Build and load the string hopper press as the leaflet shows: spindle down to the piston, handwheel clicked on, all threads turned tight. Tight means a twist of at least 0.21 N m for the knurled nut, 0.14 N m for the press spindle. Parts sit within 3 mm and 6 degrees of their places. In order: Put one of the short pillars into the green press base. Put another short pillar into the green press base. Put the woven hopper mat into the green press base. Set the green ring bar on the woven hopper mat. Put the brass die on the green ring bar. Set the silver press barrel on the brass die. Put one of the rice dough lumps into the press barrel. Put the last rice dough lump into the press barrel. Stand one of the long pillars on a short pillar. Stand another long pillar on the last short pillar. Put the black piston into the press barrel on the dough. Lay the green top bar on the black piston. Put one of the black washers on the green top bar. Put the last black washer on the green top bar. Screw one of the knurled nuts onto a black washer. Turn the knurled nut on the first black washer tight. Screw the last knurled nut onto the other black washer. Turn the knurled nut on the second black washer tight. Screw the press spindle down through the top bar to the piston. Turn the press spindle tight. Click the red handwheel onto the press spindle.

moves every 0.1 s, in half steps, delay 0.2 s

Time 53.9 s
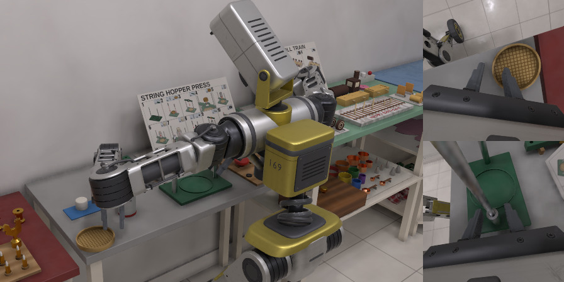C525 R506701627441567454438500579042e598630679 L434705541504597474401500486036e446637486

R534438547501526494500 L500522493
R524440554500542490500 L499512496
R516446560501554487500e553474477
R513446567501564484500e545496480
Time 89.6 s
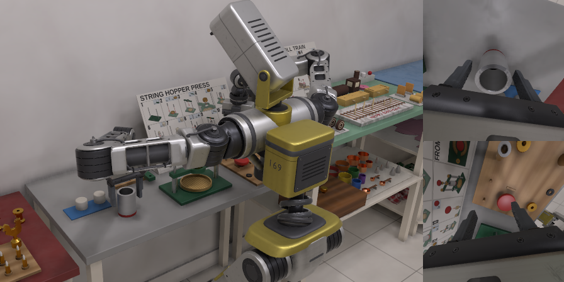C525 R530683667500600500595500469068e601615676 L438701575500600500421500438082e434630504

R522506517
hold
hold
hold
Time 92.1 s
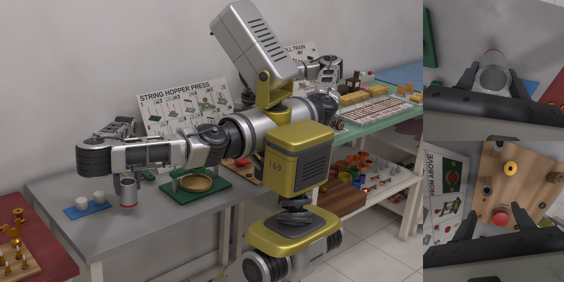C525 R539686674500600500593500463068e611619675 L440692578500600500418500442057e433629505

L541448574500528500500
L539448575500530500500
L539448575500530500500e498454587
L541448574502528499500
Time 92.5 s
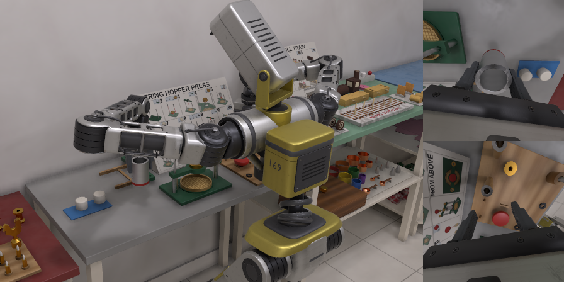C525 R539686674500600500593500463068e611619675 L448681593500600500408500460057e429621522

L544452569502528499500
L547460562500530500500
L552472549500530500500
L559486534500528500500
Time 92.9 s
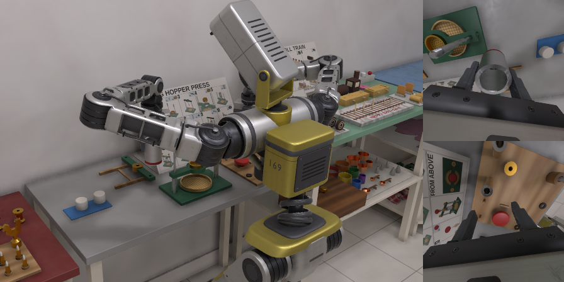C525 R539686674500600500593500463068e611618675 L459670610500600500401500484057e430611544

L564500518503528500500e514486544
L567510504502526499500e513488535
L557514494500522500500
L543514491500516500500
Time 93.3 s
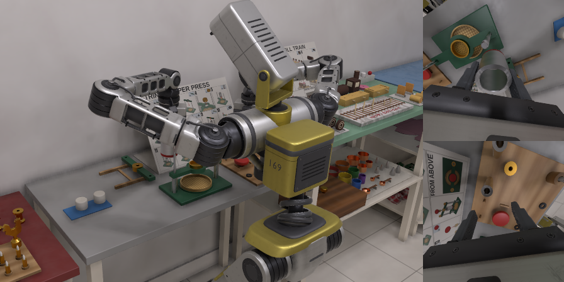C525 R540686674500600500593500463068e611618675 L472669615500600500400500505057e433608555

L524508493
L508502497
hold
hold
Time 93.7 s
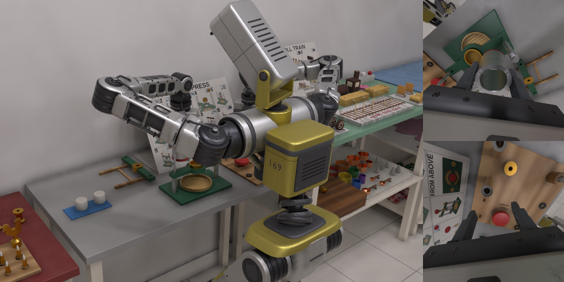C525 R540686674500600500593500463068e611618675 L478671614500600500401500512057e434608557

hold
L524502503
L546504506
L557506508
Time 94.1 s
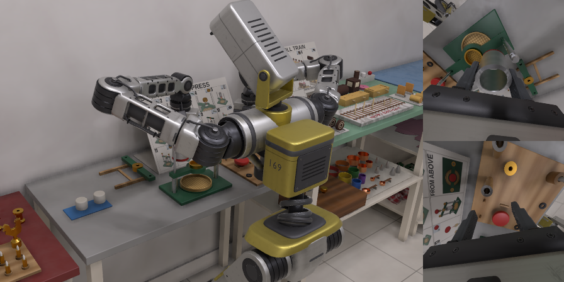C525 R539686674500600500593500463068e611618675 L479671614500600500401500512057e434608557

L555508508
L537512503
L518514502
L506510501
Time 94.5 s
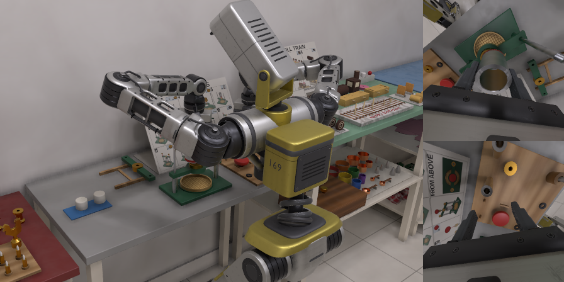C525 R540686674500600500593500463068e611618675 L490673615500600500401500512057e438607566

hold
hold
hold
L500502500
L500506500
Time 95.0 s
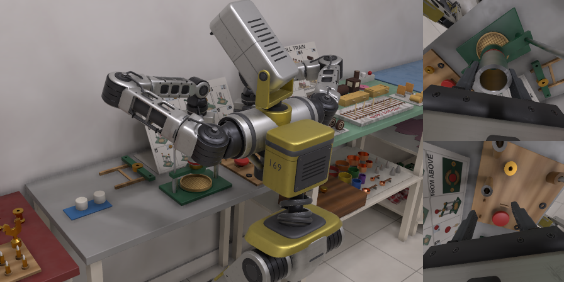C525 R540686674500600500593500463068e611618675 L491675616500600500401500512057e438608568

L499508498
L499508498
L500510500e501498502
L500510500
